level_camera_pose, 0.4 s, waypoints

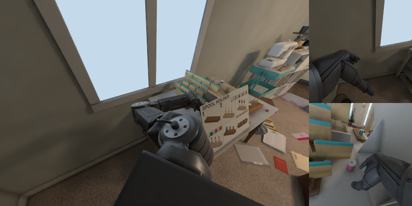R 319 533 523, 6 93 36, 99 -2 -13, 28, tips 13 11 104, 12 68 106, 5 37 62, -8 34 55, -18 33 50. L -418 237 80, 37 86 34, 67 0 -74, 81, tips 13 10 103, 18 -89 104, 3 -90 105, -11 -90 102, -24 -88 86. Base. Head -66 41. Camera 609, 0 66 75, 100 0 0
R580633381506593536599498487028t500500500i500500500m500500500r500500500l500500500 L396559270537586534567500426081t500500500i500500500m500500500r500500500l500500500 B500500500 E500500

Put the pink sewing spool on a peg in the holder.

R590639381507593536599498487028i500499500l501500499
